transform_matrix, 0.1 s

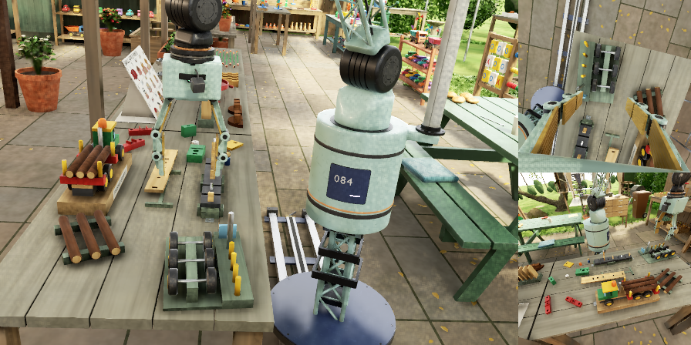R 613 -311 245, 0 -1 -100, 45 -89 1, 109. Base. Camera 1509 122 667, -88 -26 -40, -32 95 7
matrix: 0.892 0.452 -0.001 0.613 0.452 -0.892 -0.007 -0.311 -0.004 0.005 -1.000 0.245; gripper: 0.109
base: 0.000 0.000 0.000

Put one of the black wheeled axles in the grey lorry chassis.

matrix: 0.892 0.452 0.000 0.613 0.452 -0.892 -0.003 -0.310 -0.001 0.003 -1.000 0.245
